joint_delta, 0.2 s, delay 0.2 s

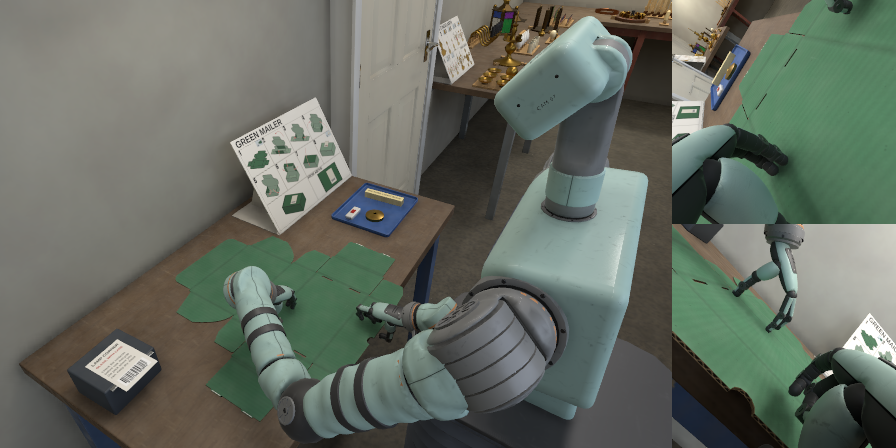R joints -3 12 -55 116 -31 -78 84, 338 -34 -2, 42 0 -91, 91 0 42, 31, tips 13 9 91, 13 69 91, 5 37 63. L joints 45 21 -30 73 89 -83 -40, 527 61 14, 14 -1 -99, 0 100 -1, 71, tips 13 2 105, 18 -81 106, 3 -81 105. Torso joints 255. Base. Camera 20 599 804, 44 -68 -58, -84 -55 0

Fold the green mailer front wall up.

R519490522501530499474499t500499501i500500500m500500499 L499496497488492505492499t501499500i502499500m500500500 B500500500
